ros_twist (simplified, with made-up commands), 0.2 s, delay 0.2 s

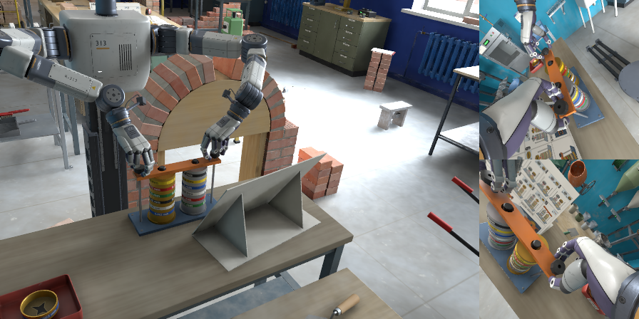R 539 -59 216, -1 -1 -100, 93 37 -1, 41, tips 15 19 124, 24 74 125, 6 75 126, -10 41 65, -21 39 60. L 541 201 215, -1 1 -100, -6 100 1, 41, tips 15 -19 124, 24 -74 125, 6 -75 125, -10 -41 65, -21 -39 59. Base. Camera 1554 -395 856, -72 50 -49, 52 85 10

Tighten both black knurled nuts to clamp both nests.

right_twist: {linear: {x: -0.001, y: -0.001, z: 0.003}, angular: {x: 0.01, y: -0.01, z: 0.87}}
right_gripper: {position: 0.040}
right_thumb: {thumb_x: 0.000, thumb_y: 0.000, thumb_z: 0.000}
right_index: {index_x: 0.000, index_y: 0.000, index_z: 0.000}
right_middle: {middle_x: 0.000, middle_y: 0.000, middle_z: 0.000}
right_ring: {ring_x: 0.000, ring_y: 0.000, ring_z: 0.000}
right_little: {little_x: 0.000, little_y: 0.000, little_z: 0.000}
left_twist: {linear: {x: -0.002, y: 0.001, z: -0.001}, angular: {x: 0.01, y: 0.00, z: 0.87}}
left_gripper: {position: 0.041}
left_thumb: {thumb_x: 0.000, thumb_y: 0.000, thumb_z: 0.000}
left_index: {index_x: 0.000, index_y: 0.000, index_z: 0.000}
left_middle: {middle_x: 0.000, middle_y: 0.000, middle_z: 0.000}
left_ring: {ring_x: 0.000, ring_y: 0.000, ring_z: 0.000}
left_little: {little_x: 0.000, little_y: 0.000, little_z: 0.000}
cmd_vel: {linear: {x: 0.000, y: 0.000}, angular: {z: 0.00}}
